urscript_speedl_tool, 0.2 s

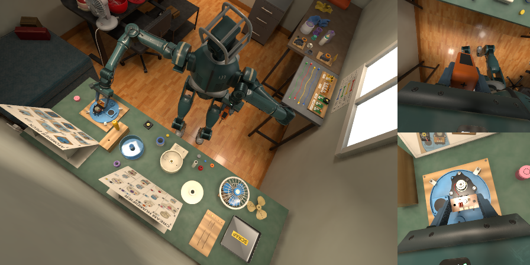R -434 1193 680, -28 84 -47, -85 2 53, 61. L 346 951 560, 1 100 0, -85 1 53, 42. Base. Camera 1273, 17 91 39, 98 -18 0

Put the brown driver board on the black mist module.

speedl(in_tool([-0.015, 0.000, 0.020, 0.00, 0.00, 0.00]), a=5) # right
rq_move(137) # right
speedl(in_tool([0.000, 0.000, 0.000, 0.00, 0.00, 0.00]), a=5) # left
rq_move(181) # left
set_base([0.000, 0.000, 0.00])
